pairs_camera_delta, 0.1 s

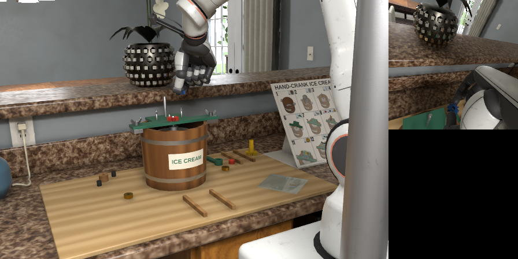R -41 -107 1172, -23 93 28, 25 -23 94, 10, tips 25 43 154, 25 86 156, 9 64 89, -14 60 79, -31 59 72. Base. Camera 430, -3 -97 -24

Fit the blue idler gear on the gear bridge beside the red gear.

position x=-2 y=+1 z=-11 rotation rx=+0.0 ry=+8.9 rz=+1.6 grip=-10 thumb thumb_x=+0 thumb_y=+7 thumb_z=-2 index index_x=+1 index_y=-6 index_z=-3 middle middle_x=+0 middle_y=+0 middle_z=+0 ring ring_x=+0 ring_y=+0 ring_z=+0 little little_x=+1 little_y=+0 little_z=+0 | base forward=+0 left=+0 turn_left=+0.0
